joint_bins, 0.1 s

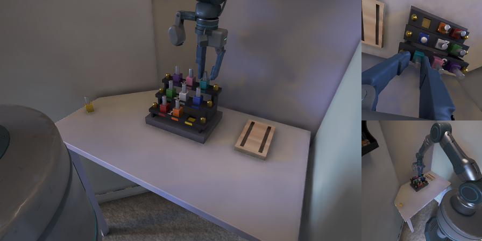R joints 13 52 86 3 43 -12, 642 -137 178, 0 4 -100, 6 100 4, 28. Torso joints 293. Camera 7 -354 475, 73 35 -59, 42 -91 -1

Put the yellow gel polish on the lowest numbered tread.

127 123 130 128 131 126 79 128
